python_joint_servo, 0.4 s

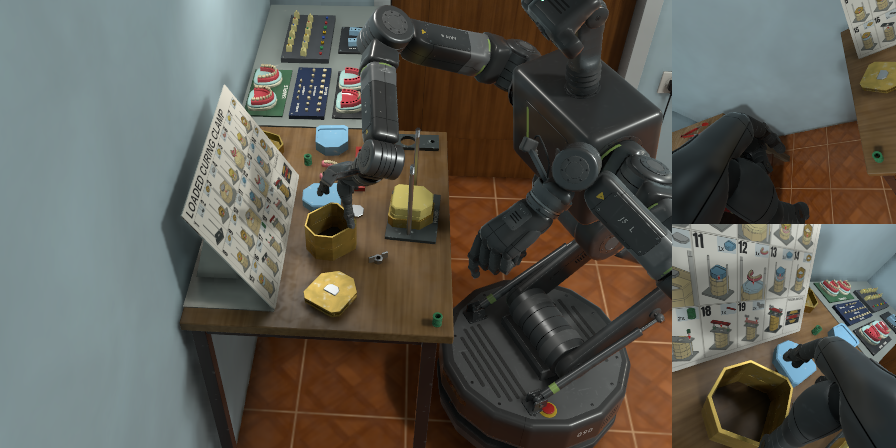R joints 124 11 -117 90 91 -101 154, 538 -109 103, 13 0 -99, 15 -99 2, 96, tips 15 -12 123, 23 105 124, 7 106 125, -10 40 66, -22 39 60. L joints 119 73 -67 127 89 -98 53, 402 290 262, 1 0 -100, -100 0 -1, 40, tips 15 -9 125, 15 -85 125, 6 -44 74, -10 -41 67, -21 -39 60. Torso joints 182. Base. Camera 947 1007 1219, -24 -67 -70, -93 37 -3
right.servo_j([2.157, 0.199, -2.036, 1.571, 1.588, -1.764, 2.691])
right.gripper.move(0.096)
right.move_thumb(0.015, -0.012, 0.123)
right.move_index(0.023, 0.105, 0.124)
right.move_middle(0.007, 0.106, 0.125)
right.move_ring(-0.010, 0.040, 0.066)
right.move_little(-0.022, 0.039, 0.060)
left.servo_j([2.070, 1.273, -1.169, 2.220, 1.554, -1.703, 0.922])
left.gripper.move(0.040)
left.move_thumb(0.015, -0.009, 0.125)
left.move_index(0.015, -0.085, 0.125)
left.move_middle(0.006, -0.044, 0.074)
left.move_ring(-0.010, -0.041, 0.067)
left.move_little(-0.021, -0.039, 0.060)
torso.move(0.182)
base.move(0.000, 0.000, 0.000)

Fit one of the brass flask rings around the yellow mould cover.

right.servo_j([2.143, 0.194, -2.041, 1.555, 1.582, -1.760, 2.704])
right.move_index(0.023, 0.106, 0.124)
right.move_little(-0.021, 0.039, 0.060)
